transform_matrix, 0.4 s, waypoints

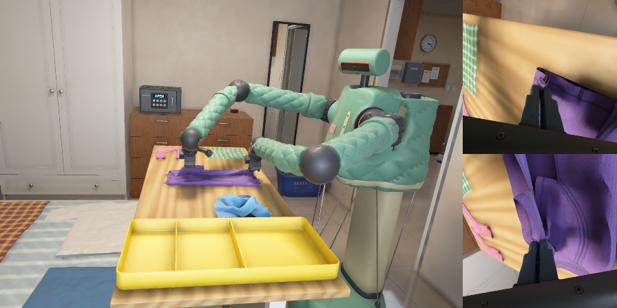R 872 12 77, 0 -65 -76, -1 76 -65, 3. L 563 -48 40, 0 -65 -76, 1 76 -65, 4. Base. Camera 915 1415 546, -16 -95 -28, -99 15 7
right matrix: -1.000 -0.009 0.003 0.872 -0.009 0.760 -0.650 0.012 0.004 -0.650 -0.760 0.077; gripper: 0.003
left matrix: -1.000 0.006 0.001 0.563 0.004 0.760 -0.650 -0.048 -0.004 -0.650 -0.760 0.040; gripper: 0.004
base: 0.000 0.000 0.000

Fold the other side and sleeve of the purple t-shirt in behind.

right matrix: -1.000 -0.009 -0.001 0.872 -0.006 0.712 -0.702 0.029 0.007 -0.702 -0.712 0.044
left matrix: -1.000 0.004 -0.002 0.562 0.004 0.706 -0.708 -0.041 -0.001 -0.708 -0.706 0.028
